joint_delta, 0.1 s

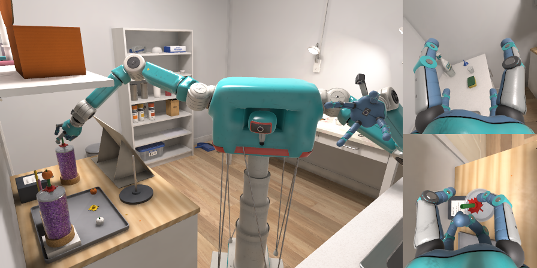R joints 58 122 -113 82 69 -36 -83, 104 -905 223, -10 -68 -72, 9 72 -69, 11, tips 0 -42 123, 26 0 124, 0 -17 79, -27 0 123. L joints 41 51 -8 132 -130 56 -41, 492 177 489, 79 -61 -7, -55 -76 34, 126, tips 0 73 123, 73 0 123, 0 -73 123, -73 0 123. Torso joints 470. Base. Camera 1153 -107 674, -93 -13 -34, -14 99 1

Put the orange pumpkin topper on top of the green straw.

R504505522521504467498501i500500500m500500500r500500500 B500500500
